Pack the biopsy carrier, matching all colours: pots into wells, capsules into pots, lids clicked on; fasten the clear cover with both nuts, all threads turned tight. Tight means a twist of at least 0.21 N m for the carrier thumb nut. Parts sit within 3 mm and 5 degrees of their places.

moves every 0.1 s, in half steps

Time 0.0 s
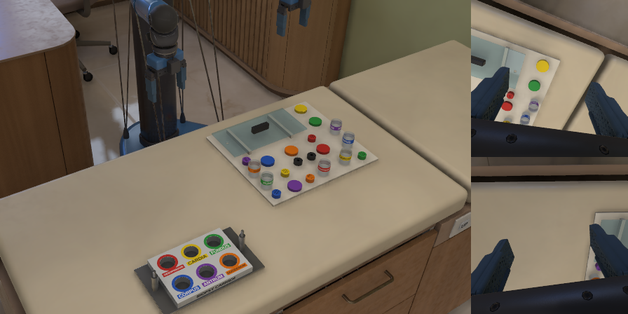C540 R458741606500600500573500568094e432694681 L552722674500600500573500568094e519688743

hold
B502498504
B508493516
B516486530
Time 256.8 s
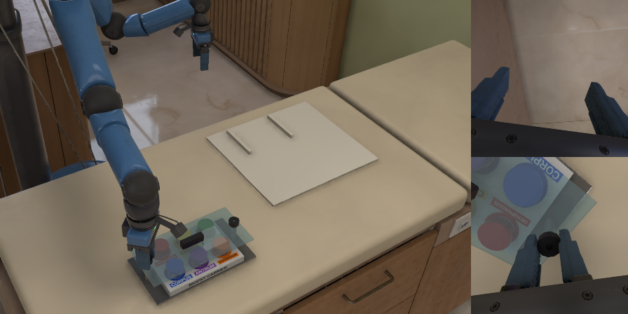C540 R456773477500600500472500404026e424713550 L477784724500600500470500595094e401750725

R502502500500608498500
R502502500500602500500
R500502500500562500500
R500500500500520500500
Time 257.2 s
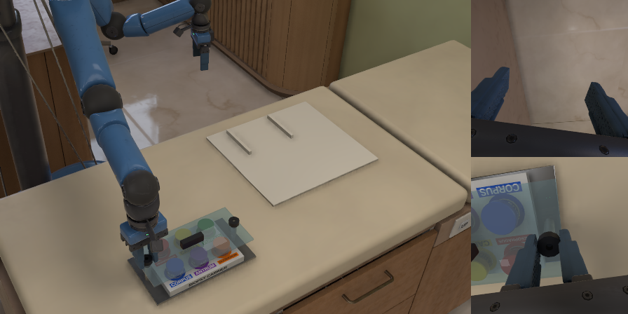C540 R457773477500600500418500443026e424713550 L477784724500600500470500595094e401750725

hold
hold
R502500500500500500510
R502500500500500500509
hold
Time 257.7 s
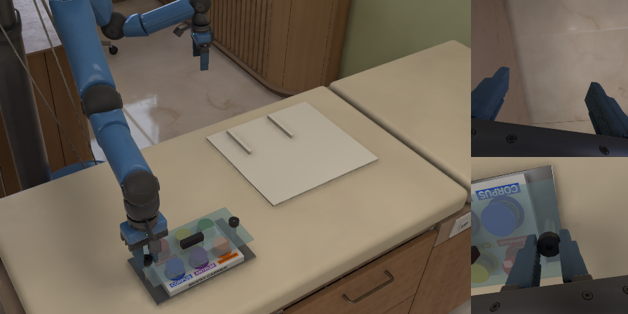C540 R457773477500600500417500444026e424712550 L477784724500600500470500595094e401750725

hold
hold
R498500500
R498500500500474500500
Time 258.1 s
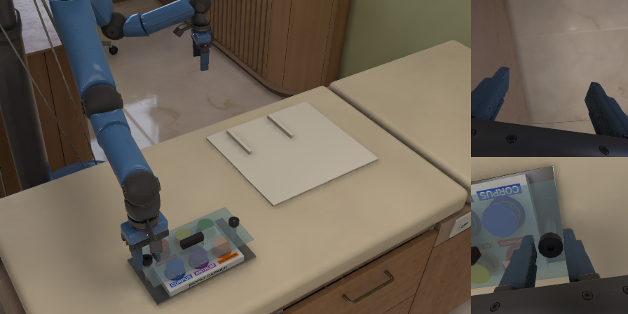C540 R457773477500600500417500444035e424712550 L477784724500600500470500595094e401750725

R498500500500426500500
R500498500500394500500
R500498500500384500500
R500498500500382498500
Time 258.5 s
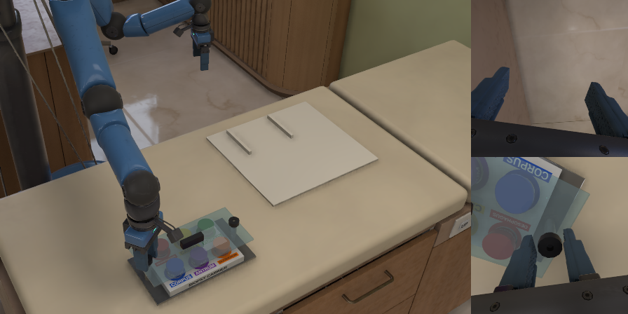C540 R457773477500600500474500403035e424713550 L477784724500600500470500595094e401750725

R500500500500384500500
R498500500500384500500
R500498500500384500500
R500498500500384500500
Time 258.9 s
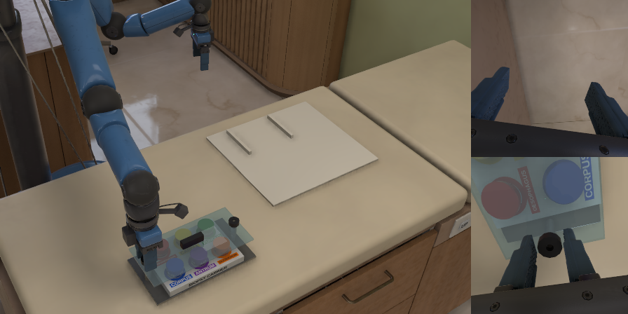C540 R457773477500600500559500419035e424713550 L477784724500600500470500595094e401750725

R500500500500384500500
R500500500500384500500
R500500500500382500500
R500498500500382500500
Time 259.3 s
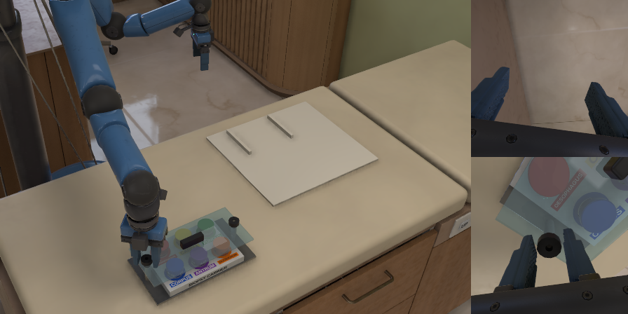C540 R457773477500600500600500496035e424713550 L477784724500600500470500595094e401750725

R498498500500384500500
R498498500500384500500
R500500502500384500500
R500500500500384500500
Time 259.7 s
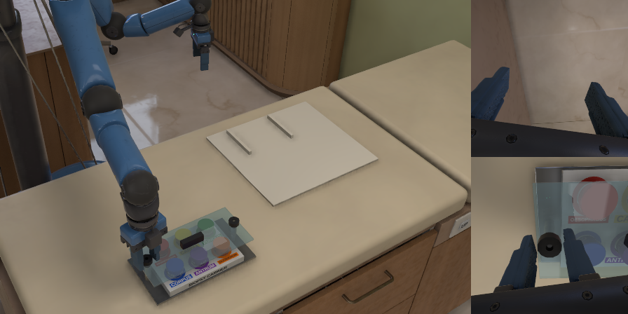C540 R457773477500600500565500576035e424713550 L477784724500600500470500595094e401750725

R500500500500384500500
R500498500500384500500
R500498500500382500500
R500498500500384500500
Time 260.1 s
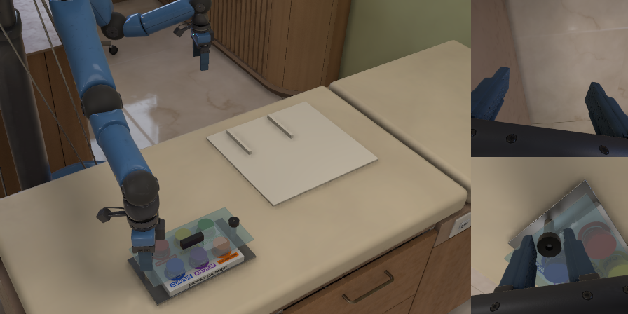C540 R457773477500600500481500598035e424712550 L477784724500600500470500595094e401750725

R500500500498384500500
R500500500498410500482
R498500502500458500500
hold
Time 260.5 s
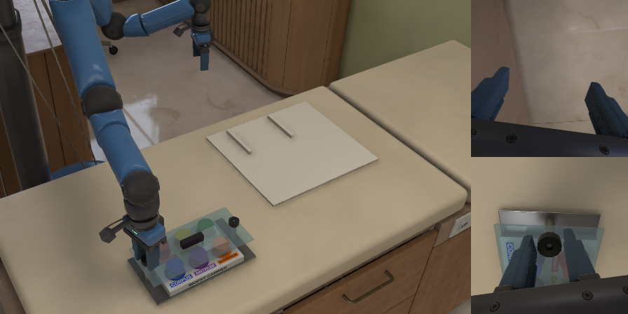C540 R457773477500600500427500568033e424713550 L477784724500600500470500595094e401750725

R500500500
hold
hold
R500500500500526500500
